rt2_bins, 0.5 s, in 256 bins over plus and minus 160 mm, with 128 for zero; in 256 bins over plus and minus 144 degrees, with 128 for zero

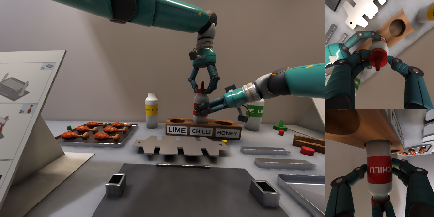R 620 184 103, 2 90 -43, -100 3 1, 49, tips 0 -35 145, 12 32 147, -12 32 147. L 625 193 181, 0 0 -100, 26 97 0, 34, tips 0 24 145, 12 -28 146, -12 -26 146. Base. Head 37 11. Camera 180 56 190, 79 59 -19, 60 -80 0

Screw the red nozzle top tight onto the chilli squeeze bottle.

0 128 128 128 128 128 128 185 128 128 128 128 128 128 128 128 128 129 126 128 128 128 87 216 128 130 129 128 126 129 128 126 129 128 128 128 128 128
